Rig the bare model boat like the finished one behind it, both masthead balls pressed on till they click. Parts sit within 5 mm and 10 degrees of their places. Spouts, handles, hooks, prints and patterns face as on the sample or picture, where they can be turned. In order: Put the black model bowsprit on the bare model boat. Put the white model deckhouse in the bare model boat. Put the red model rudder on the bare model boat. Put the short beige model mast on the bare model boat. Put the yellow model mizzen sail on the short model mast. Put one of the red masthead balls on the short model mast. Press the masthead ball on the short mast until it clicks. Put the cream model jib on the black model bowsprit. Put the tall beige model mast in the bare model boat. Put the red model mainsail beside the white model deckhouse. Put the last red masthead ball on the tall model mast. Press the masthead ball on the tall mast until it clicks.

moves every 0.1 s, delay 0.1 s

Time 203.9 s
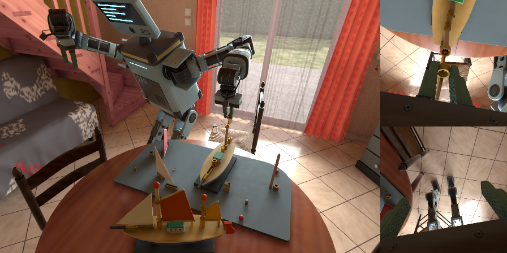C531 R350585533500600500429500571110e329565599 L544630482513597522412502548018e566561541

L500522500e502506494
L500520500e502506495
L500517500
L500517500
L500520500
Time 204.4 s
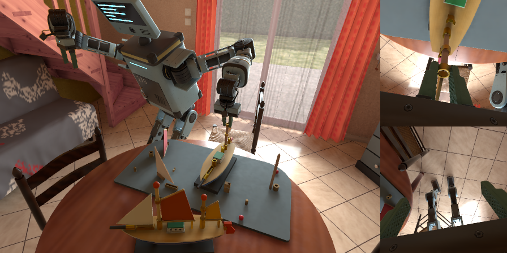C531 R350585533500600500429500571110e329565599 L545641482513597522412502548018e567564538

L500523500
L500522499
L500518499
L500513500e499499493
L500509500
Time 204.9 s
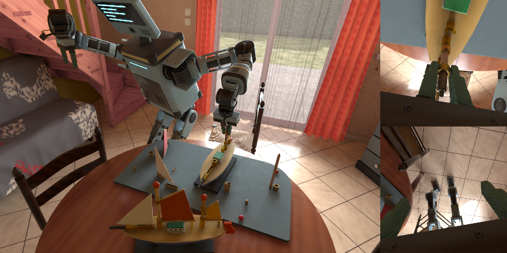C531 R350585533500600500429500571110e329565599 L545652482513597522412502548018e567567534

L500505500
hold
hold
L500501501500500500517
hold
